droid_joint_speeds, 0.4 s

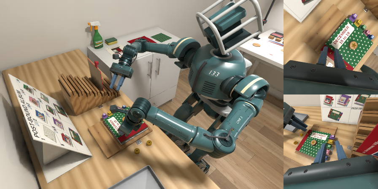R joints 63 64 -48 120 -107 58 18, 516 -198 144, 67 47 -58, 58 -82 0, 28. L joints 86 20 -71 75 -95 81 -2, 580 24 85, 20 -37 -91, -82 -57 5, 20. Torso joints 256. Base. Camera 774 486 749, -39 -63 -67, -86 51 2

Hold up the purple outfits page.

[0.00, 0.00, 0.00, 0.00, 0.00, 0.00, 0.00, 0.74, -0.31, -0.08, 0.21, 0.00, -0.02, -0.74, -0.48, 0.82, 0.000, 0.000, 0.000, 0.000]
